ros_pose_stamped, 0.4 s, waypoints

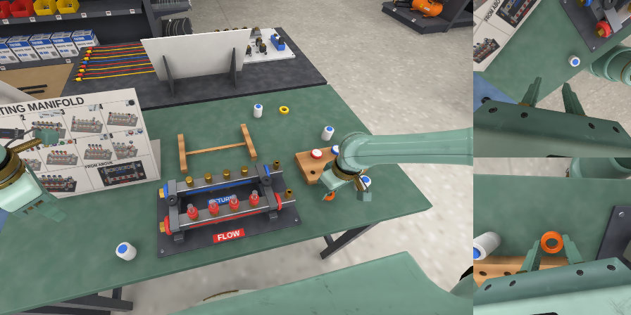R 354 -369 32, 0 0 -100, -25 97 0, 41. L 372 304 221, 0 0 -100, -82 -58 0, 41. Base. Camera 106 -17 631, 59 -14 -79, -23 -97 0
right_pose: {position: {x: 0.3543, y: -0.3688, z: 0.0320}, orientation: {x: -0.128, y: 0.992, z: 0.002, w: 0.002}}
right_gripper: {position: 0.0406}
left_pose: {position: {x: 0.3719, y: 0.3042, z: 0.2213}, orientation: {x: -0.888, y: 0.459, z: 0.001, w: 0.000}}
left_gripper: {position: 0.0414}
base: {forward: 0.0000, left: 0.0000, turn_left: 0.000}

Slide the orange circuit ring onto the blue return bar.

right_pose: {position: {x: 0.3744, y: -0.3178, z: 0.0875}, orientation: {x: -0.260, y: 0.966, z: 0.000, w: -0.002}}
right_gripper: {position: 0.0308}
left_pose: {position: {x: 0.3721, y: 0.3045, z: 0.2211}, orientation: {x: -0.889, y: 0.459, z: 0.000, w: 0.001}}
base: {forward: 0.0001, left: -0.0001, turn_left: 0.000}
